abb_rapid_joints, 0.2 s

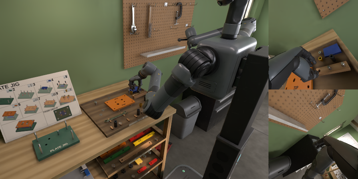R joints 47 105 -59 133 44 -98 105, 474 -471 306, -5 -36 -93, 49 -82 29, 96, tips 17 -13 122, 29 106 123, 6 107 125, -18 107 121. L joints 22 20 -44 103 -4 -88 66, 561 81 88, 0 0 -100, -96 -28 0, 22, tips 17 -28 124, 25 -66 125, 6 -66 124, -13 -40 66. Torso joints 789. Base. Camera -226 828 687, 64 -59 -49, -67 -74 1
T_ROB_R: MoveAbsJ [47.3,104.8,-59.3,133.4,44.2,-97.8,104.9], vmax, fine, tool0;
T_ROB_R: g_MoveTo 96.0;
T_ROB_R: Set_thumb [16.9,-12.8,121.9];
T_ROB_R: Set_index [29.1,106.0,123.5];
T_ROB_R: Set_middle [5.6,107.0,124.6];
T_ROB_R: Set_ring [-18.0,106.8,121.1];
T_ROB_L: MoveAbsJ [21.8,20.5,-44.0,102.9,-3.9,-87.8,66.5], vmax, fine, tool0;
T_ROB_L: g_MoveTo 22.1;
T_ROB_L: Set_thumb [17.1,-27.6,123.6];
T_ROB_L: Set_index [25.2,-66.1,124.8];
T_ROB_L: Set_middle [5.6,-66.3,124.5];
T_ROB_L: Set_ring [-13.1,-40.2,66.2];
Set_torso [788.7];
Set_base [0.0,0.0,0.0];

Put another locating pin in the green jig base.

T_ROB_R: MoveAbsJ [47.3,104.8,-59.3,133.4,44.2,-97.7,105.0], vmax, fine, tool0;
T_ROB_R: Set_thumb [16.8,-12.7,121.9];
T_ROB_R: Set_index [29.1,105.9,123.5];
T_ROB_L: MoveAbsJ [23.7,17.5,-46.2,100.0,-4.4,-87.6,67.0], vmax, fine, tool0;
T_ROB_L: g_MoveTo 22.3;
T_ROB_L: Set_thumb [16.7,-27.1,123.6];
T_ROB_L: Set_index [25.3,-66.2,124.8];
T_ROB_L: Set_middle [5.6,-66.9,124.5];
T_ROB_L: Set_ring [-13.2,-40.1,65.8];
